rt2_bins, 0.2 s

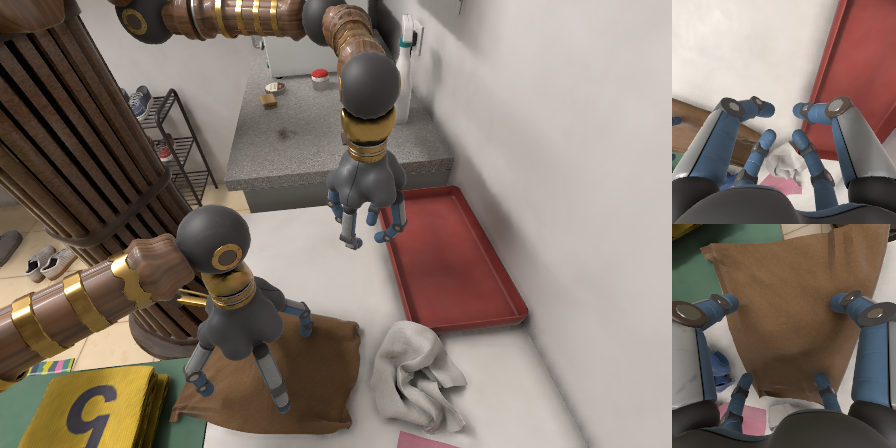R 612 -313 864, 2 -13 -99, 59 80 -9, 165, tips 0 -92 179, 93 0 179, 0 92 179, -93 0 179. L 728 -49 957, 0 -1 -100, 18 98 -1, 43, tips 0 31 179, 32 0 179, 0 -31 179, -32 0 179. Base. Camera 834 -444 1419, -26 62 -74, 94 33 -5

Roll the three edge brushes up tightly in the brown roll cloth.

0 127 132 128 128 128 128 39 128 128 128 128 128 128 128 128 128 128 128 128 128 128 128 128 128 128 199 128 128 128 128 128 128 128 128 128 128 128 128 128 128 128
